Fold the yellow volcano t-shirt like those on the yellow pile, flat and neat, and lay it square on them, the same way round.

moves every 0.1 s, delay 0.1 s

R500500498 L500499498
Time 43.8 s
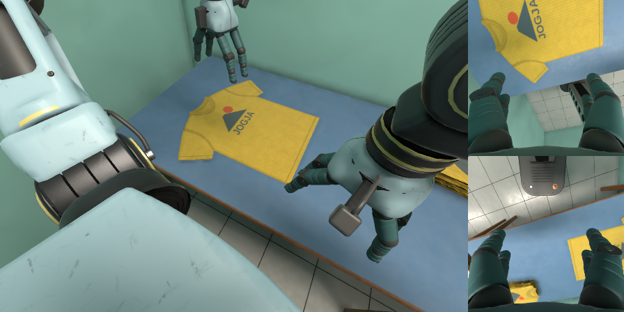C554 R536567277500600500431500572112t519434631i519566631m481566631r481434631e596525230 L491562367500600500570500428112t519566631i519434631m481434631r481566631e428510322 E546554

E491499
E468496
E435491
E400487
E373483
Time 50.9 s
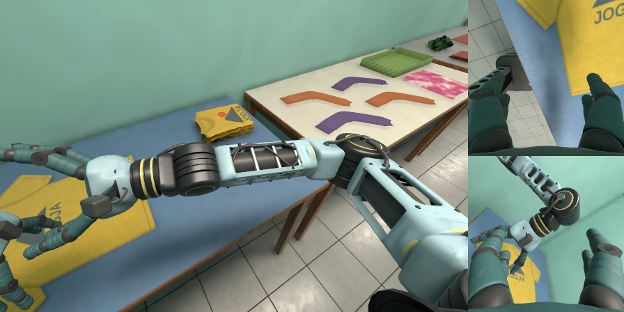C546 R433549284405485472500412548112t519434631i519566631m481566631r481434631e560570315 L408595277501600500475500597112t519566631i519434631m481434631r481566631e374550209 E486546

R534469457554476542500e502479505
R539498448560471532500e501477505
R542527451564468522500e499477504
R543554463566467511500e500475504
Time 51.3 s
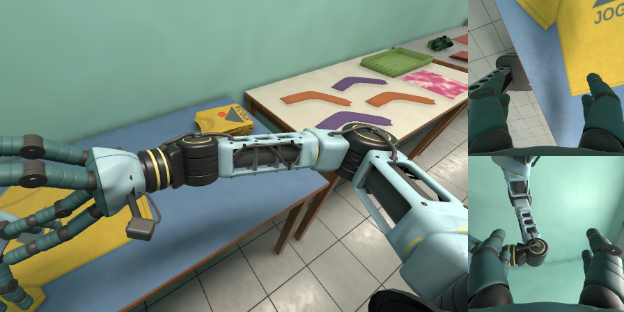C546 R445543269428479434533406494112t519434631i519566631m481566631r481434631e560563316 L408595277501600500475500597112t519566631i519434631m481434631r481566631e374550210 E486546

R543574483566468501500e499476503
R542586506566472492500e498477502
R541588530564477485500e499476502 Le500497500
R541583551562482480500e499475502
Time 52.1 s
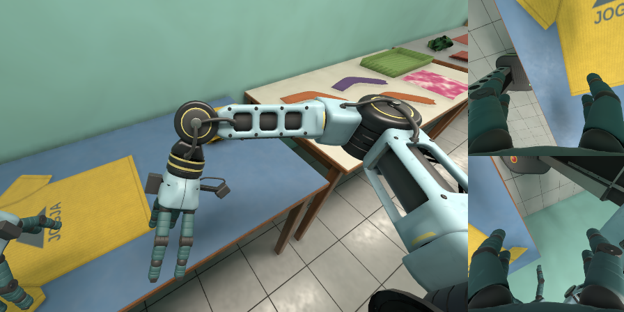C546 R472592290477585453536462414112t519434631i519566631m481566631r481434631e561549317 L408595277501600500475500597112t519566631i519434631m481434631r481566631e374550209 E486546

R533513571539503480500e498485499 Le500498501
R529505561532504483500e499487499
R523499549526504486500e497491500
R518497536519504490500e497494500
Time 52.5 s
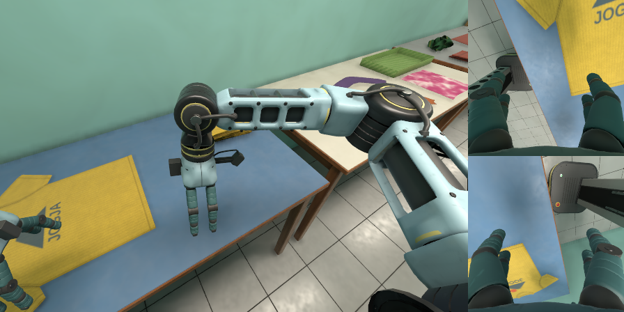C546 R481595310492599486528488405112t519434631i519566631m481566631r481434631e562546317 L408595277500600500475500597112t519566631i519434631m481434631r481566631e374550209 E486546

R512497522513503493500
R507498511
hold
hold
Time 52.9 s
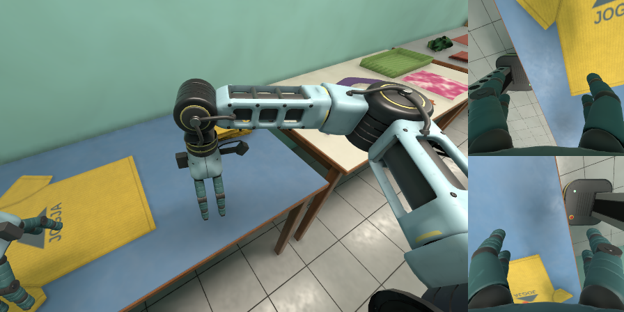C546 R485596318500600500525500403112t519434631i519566631m481566631r481434631e561545317 L408596277500600500475500597112t519566631i519434631m481434631r481566631e374550209 E486546

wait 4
R502499498
R503499498
hold
hold
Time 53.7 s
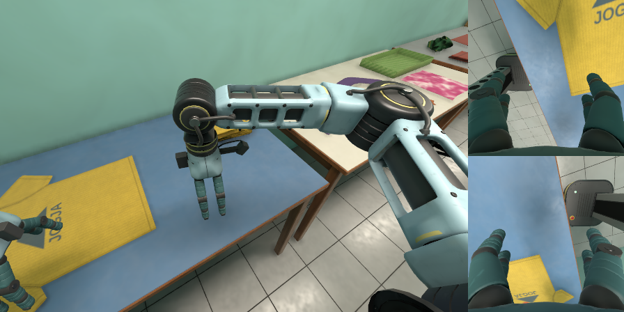C546 R485596318500600500525500403112t519434631i519566631m481566631r481434631e561545317 L408596277500600500475500597112t519566631i519434631m481434631r481566631e374550209 E486546

hold
hold
B503503505
B509509519
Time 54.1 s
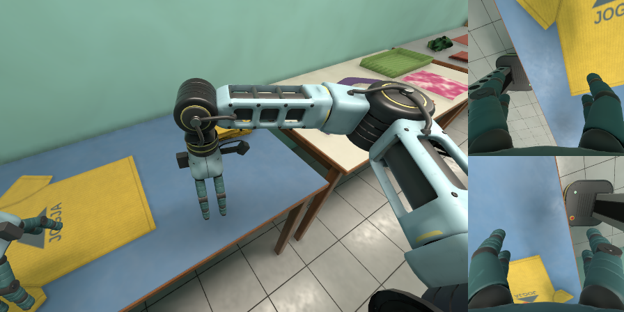C546 R485596318500600500525500403112t519434631i519566631m481566631r481434631e561545317 L408596277500600500475500597112t519566631i519434631m481434631r481566631e373551209 E486546

B517519538
B524527555
B528532564
B529533566
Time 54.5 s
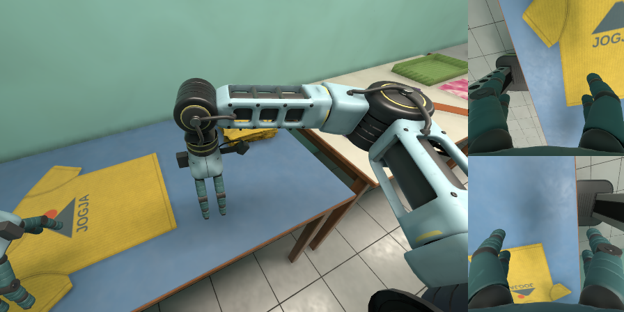C546 R485596318500600500525500403112t519434631i519566631m481566631r481434631e561545317 L407596278500600500475500597112t519566631i519434631m481434631r481566631e373551209 E486546

B527530560
B522524548
B514515531
hold
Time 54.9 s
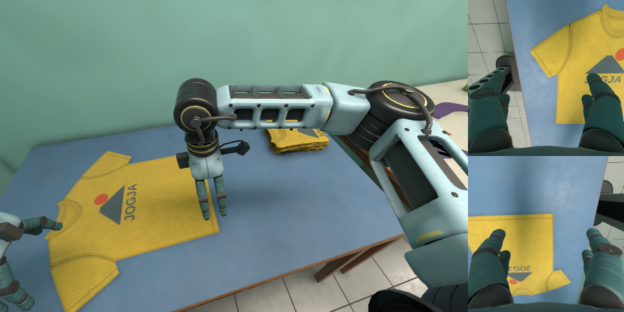C546 R486596317501600500525500403112t519434631i519566631m481566631r481434631e564545316 L409596277501600500475500597112t519566631i519434631m481434631r481566631e375550209 E486546

hold
hold
hold
hold
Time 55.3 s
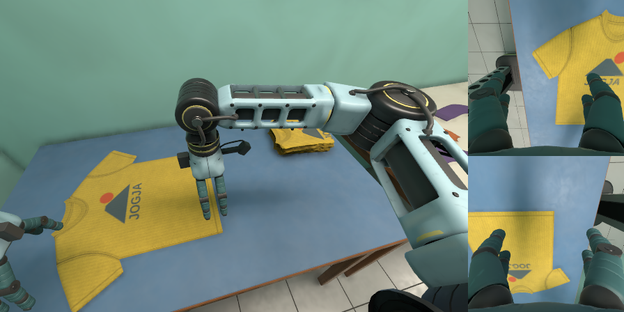C546 R485595318500600500525500403112t519434631i519566631m481566631r481434631e561545317 L408595277500600500475500597112t519566631i519434631m481434631r481566631e373551210 E486546

hold
hold
hold
hold
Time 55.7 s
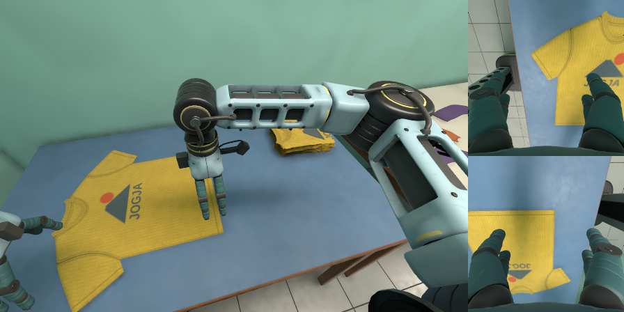C546 R485596318500600500525500403112t519434631i519566631m481566631r481434631e562545317 L408596277501600500475500597112t519566631i519434631m481434631r481566631e374550209 E486546

hold
hold
hold
E512506
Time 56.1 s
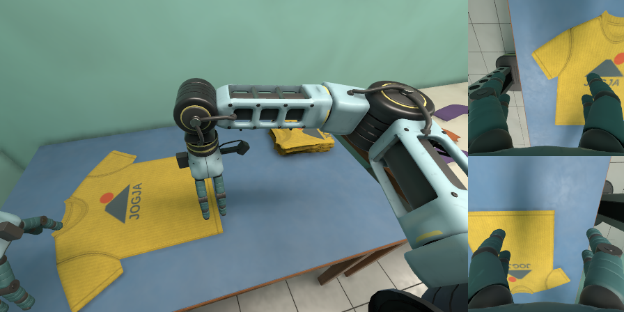C546 R485596318500600500525500403112t519434631i519566631m481566631r481434631e562545317 L408596277501600500475500597112t519566631i519434631m481434631r481566631e374550209 E486546

E537519
E564533
E578540
E568535
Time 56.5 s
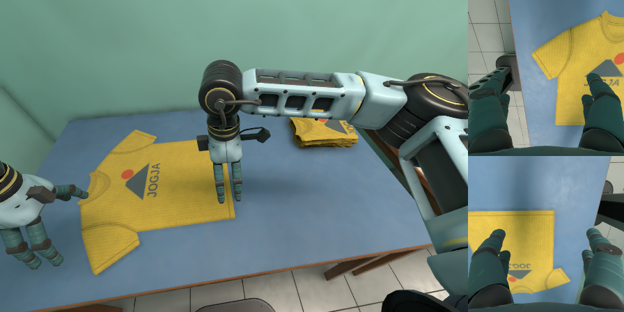C551 R503594321500600500505500400112t519434631i519566631m481566631r481434631e577543304 L419594296500600500495500600112t519566631i519434631m481434631r481566631e372548236 E497552

hold
hold
hold
hold
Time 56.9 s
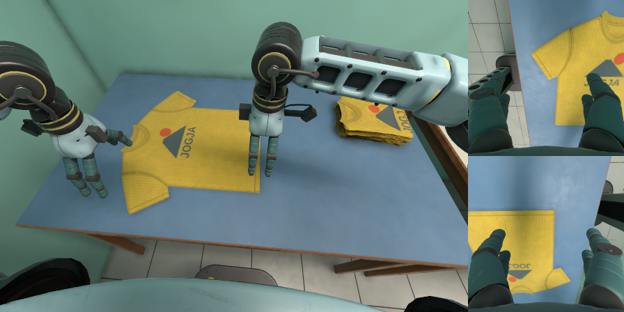C556 R516592320500600500491500400112t519434631i519566631m481566631r481434631e587542294 L429592308500600500509500600112t519566631i519434631m481434631r481566631e374547256 E505556

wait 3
R501502499t500511500i500489500m500489500r500511500 L501502499t500489500i500511500m500511500r500489500
R501505499t500512500i500488500m500488500r500512500 L500504499t500488500i500512500m500512500r500488500
R500508499t500511500i500489500m500489500r500511500 L500507498t500489500i500511500m500511500r500489500
R500509499t500511499i500490499m500490499r500510499 L500509498t500489500i500511500m500511500r500489500
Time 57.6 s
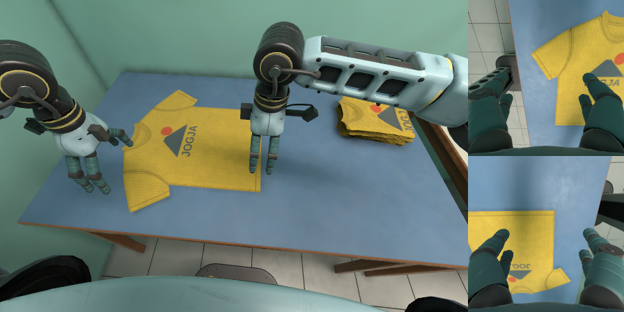C556 R516593320500600500490500400096t519444631i519557632m481557632r481443632e588543293 L429593309500600500510500600096t519556631i519443631m481443631r481557631e374547256 E506556

R500511499t500511500i500489500m500489500r500511500 L500511498t500489500i500511500m500511500r500489500
R500513499t500511500i500489500m500489500r500511500 L499513499t500489500i500511500m500511500r500489500
R500515498t500512500i500488500m500488500r500512500 L499514499t500489500i500511500m500511500r500489500
R500516498t500512500i500489500m500489500r500511500 L499515499t500489500i500511500m500511500r500489500
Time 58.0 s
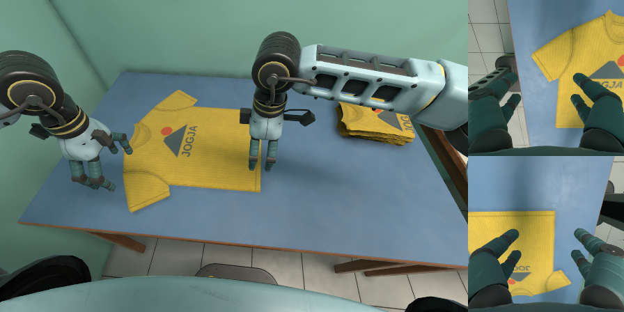C556 R516597320500600500490500400072t519457631i519545631m481545631r481455631e587544293 L429597308500600500510500600072t519543631i519455631m481455631r481545631e374547255 E506556

R500517499t500512500i500489500m500489500r500511500 L499517498t500489500i500511500m500511500r500489500
R499518499t500505500i500488500m500488500r500512500 L498518498t500490500i500511500m500511500r500489500
R499520499t500505500i500495500m500495500r500505500 L498519498t500495500i500506500m500505500r500494500
R499520499t500503500i500495500m500495500r500505500 L498520498t500496500i500505500m500505500r500495500
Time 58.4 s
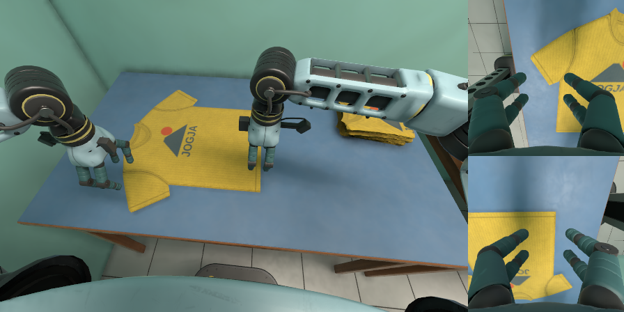C556 R515602320500600500490500400049t519468631i519534631m481534631r481466631e587546294 L428602308500600500510500600050t519532631i519466632m481466632r481534632e374547254 E506556

R500521499t500505499i500494499m500494499r500506499 L498521498t500496499i500505499m500505499r500495499
R500522499t500513497i500480495m500480495r500520495 L498521499t500489497i500516496m500516496r500484496
R500522499t500506499i500492498m500492498r500508498 L498521499t500500499i500502500m500502500r500498500
R499522499t500497501i500503501m500503501r500497501 L498521499t500503500
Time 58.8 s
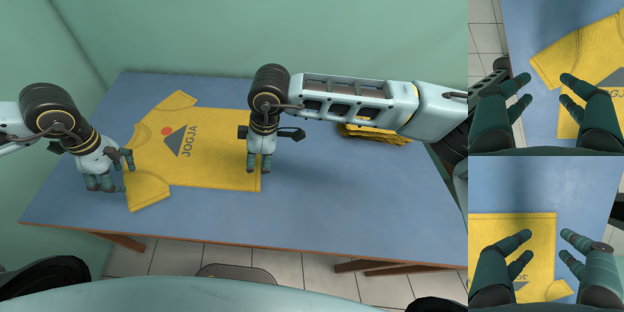C556 R515610320500600500490500400028t519477630i519521630m481521630r481479630e586550294 L427610308500600500510500600030t519523630i519476630m481476630r481524630e374548254 E506556

R499522499i500509502m500509502r500491502 L498522498
R499522498 L499522498t500502501
R499522499 L499521498m500499500
R499522499 L499521498
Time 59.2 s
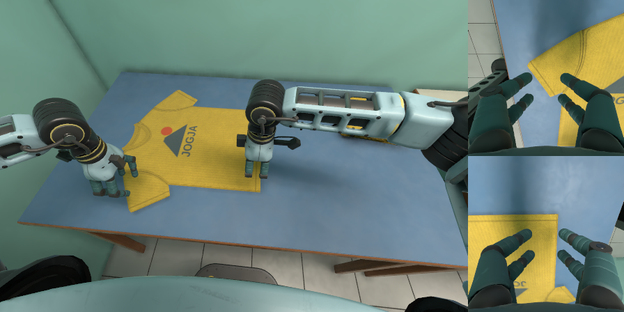C556 R514617320500600500490500400039t519472631i519527631m481527631r481473631e586554294 L427618308500600500510500600039t519528631i519472631m481472631r481528631e374549254 E506556

R499521499 L498520498
R499520499 L498519499
R500518498 L498518498
R500517499 L498517499
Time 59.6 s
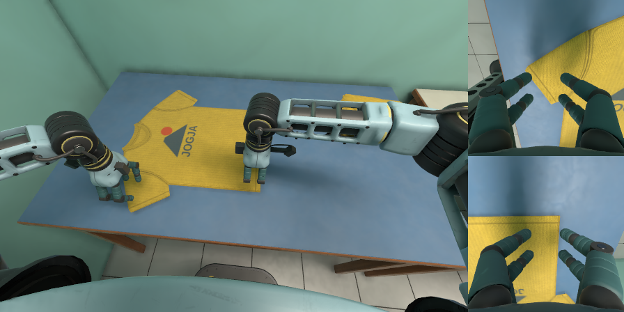C556 R514624320500600500490500400040t519472631i519528631m481528631r481472631e584557294 L426624308500600500510500600039t519528631i519472631m481472631r481528631e374550255 E506556

R500516499 L499516498
R500515499 L499515498
R499513499 L499513499
R500512499 L499511499
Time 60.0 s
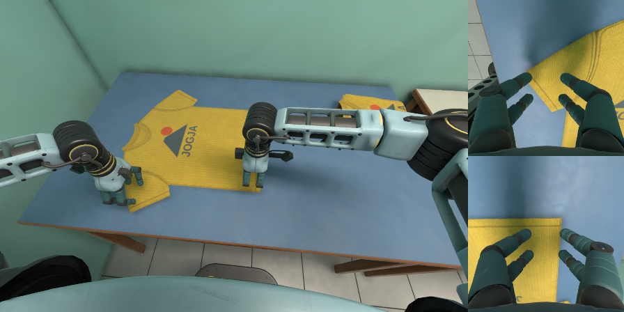C556 R514630320500600500490500400040t519472631i519528631m481528631r481472631e584559294 L425630308500600500510500600039t519528631i519472631m481472631r481528631e374551255 E506556

R500510499 L500509499
R501508499 L500508499
R500505499
hold
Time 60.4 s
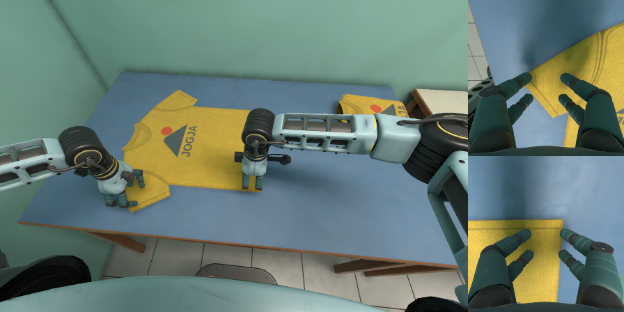C556 R513633320500600500490500400040t519472631i519528631m481528631r481472631e583561294 L425633308500600500510500599039t519528631i519472631m481472631r481528631e374552256 E506556

hold
hold
R501501499 L501500499
R501502499 L501502499
R501504499 L501504499
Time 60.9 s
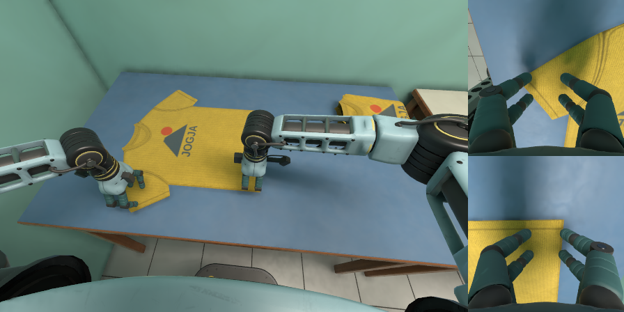C556 R513634320500600500490500400040t519472631i519528631m481528631r481472631e583561294 L425634308500600500510500600039t519528631i519472631m481472631r481528631e374552256 E506556

R501505499 L501505499
R501506499 L501506499
R501507500 L501507499
R501507500 L500507499
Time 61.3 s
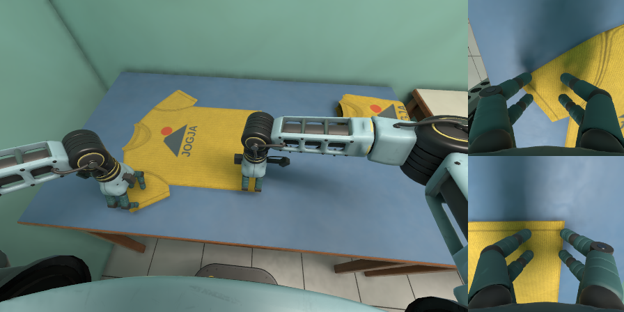C556 R513635320500600500490500400040t519472631i519528631m481528631r481472631e583562294 L425635308500600500510500600039t519528631i519472631m481472631r481528631e375553257 E506556

R501507500 L500506499
R501506499 L500505499
R501504499 L501504499
hold
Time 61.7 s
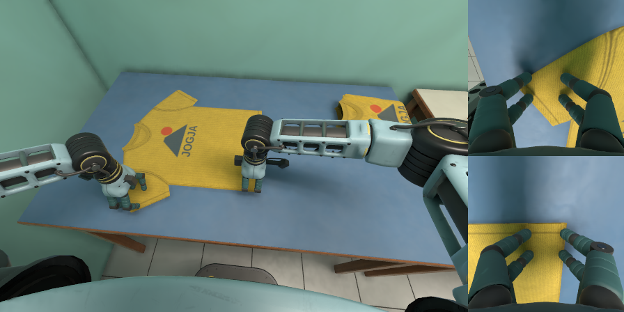C556 R513638321500600500490500400040t519472631i519528631m481528631r481472631e582563294 L425638308500600500510500599039t519528631i519472631m481472631r481528631e375554257 E506556

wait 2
R500501499 L501501499
R500502499
L501502499
R501503499
L500503499r500500499
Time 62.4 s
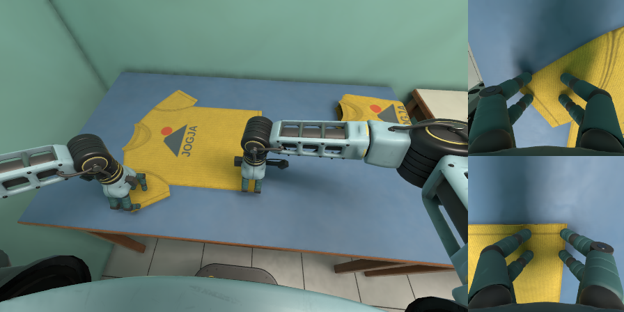C556 R513639321500600501490501400040t519472631i519528631m481528631r481472631e582564294 L425639308500600500510500600039t519528631i519472631m481472631r481528631e375554258 E506556

hold
L501502499500499501500
Lt500501500
Rt500501499
L500502499500500500500
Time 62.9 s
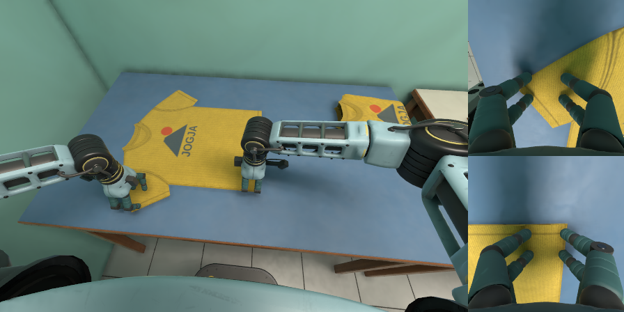C556 R513639321500600501490501400040t519472631i519528631m481528631r481472631e582564294 L425639308500600500509500600040t519528631i519472631m481472631r481528630e375554258 E506556

Rr500499501
Rt500500501 Lr500500501
Rt500500501
Rt500504500i500495500m500495500r500504500 Lt500495500i500506499m500504500r500496500
R501501499t500505500r500505500 L501501499r500495500
Li500505500
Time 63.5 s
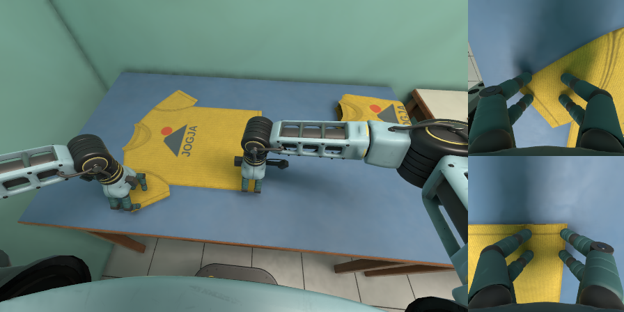C556 R513639321500600501490501400037t519474631i519526631m481526631r481473631e582564294 L424639308500600500509500600036t519527631i519474631m481473631r481527631e375554258 E506556

Rt500504500i500495500m500495500r500505500 Lt500495500i500505500m500504500r500495500
Rt500504500i500496500m500496500r500505500 L500501499i500504500m500504500r500495500
Rt500504500i500496500m500496500r500505500 L500501499t500496500i500505500m500504500
Rt500504500i500496500m500496500r500505500 Lt500496500i500505500m500504500r500495500
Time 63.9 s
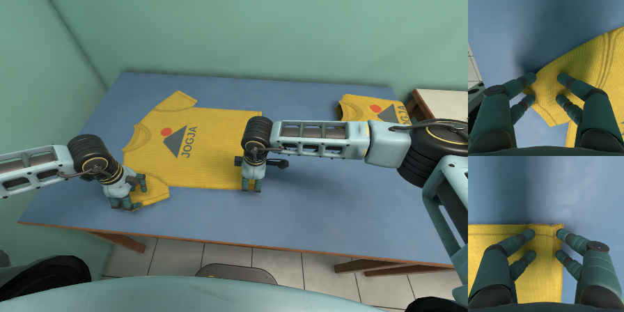C556 R513639321500600501490501400027t519478631i519521631m481521631r481478631e582563294 L425639308500600500509500600026t519522631i519480631m481477631r481522631e375554258 E506556

Rt500504500i500496500m500496500r500505500 Lt500496500m500504500r500495500
Rt500504500i500496500m500496500r500505500 Lt500496500i500505500m500504500
Rt500504500i500496500m500496500r500505500 Lt500496500i500505500m500499500r500495500
Rt500504500i500496500m500496500r500504500 Lt500496500r500495500
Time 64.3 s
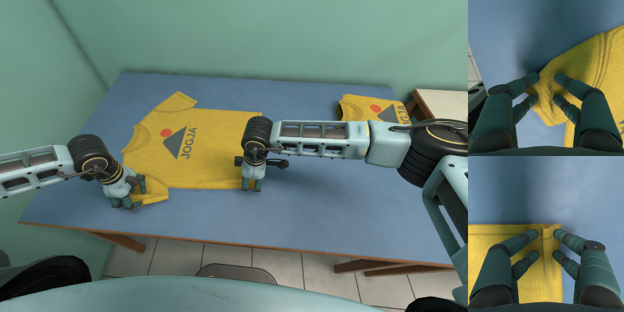C556 R513639321500600501490501400018t519483631i519517631m481517631r481483631e582563294 L425639308500600500509500600017t519518631i519485631m481481631r481518631e375554258 E506556

Rt500504500i500496500m500496500r500504500 Lt500496500i500505500
Rt500504500i500501500m500501500r500504500 Lt500496500i500505500r500495500
Rt500499500r500504500 Lt500496500i500505500r500495500
Rr500504500 Lt500496500i500505500
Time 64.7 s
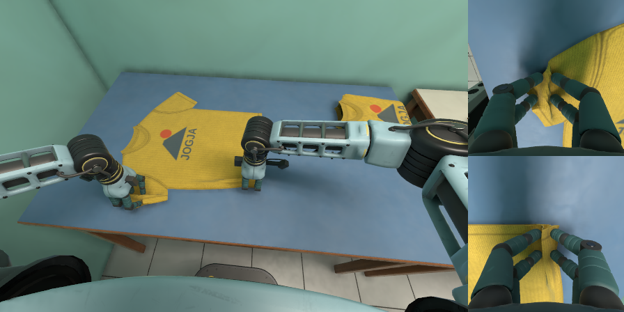C556 R513639321500600500490501400011t519487631i519514631m481514631r481487631e582563294 L425639308500600500509500600007t519513631i519490631m481479630r481513631e375554257 E506556

Rr500504500 Lt500501500i500505500r500495500
Rr500504500 Li500505500r500495500
Rr500499500 Li500506500r500495500
Rt500511496i500482493m500482493r500516492 Li500506499r500495500
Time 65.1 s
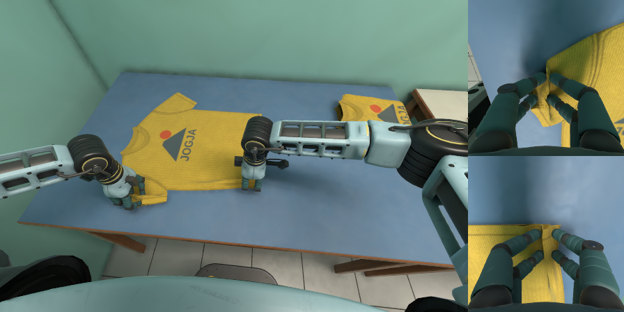C556 R513639321500600500490500400014t519486630i519516631m481516631r481491631e582563294 L425639308500600500509500600003t519513631i519494632m481479630r481508631e375554258 E506556

Rt500522489i500466480m500466480r500531479 Lr500495500
R500501499t500529482i500459468m500458468r500539467 Lr500495500
Ri500463471r500538468 Li500504499r500495500
Rt500525484i500464471 Lt500495498i500511495m500508498r500492496
